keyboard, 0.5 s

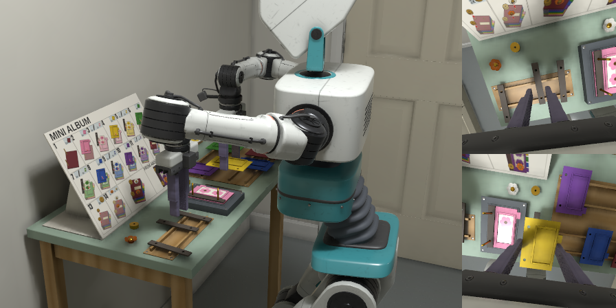R 0 649 1620, 0 100 1, 40 -1 92, 77. L -131 675 1353, 0 100 0, 46 0 89, 30. Base. Camera 728, 0 36 93, 100 0 0

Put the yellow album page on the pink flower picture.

R> a49 f4 s85 x4
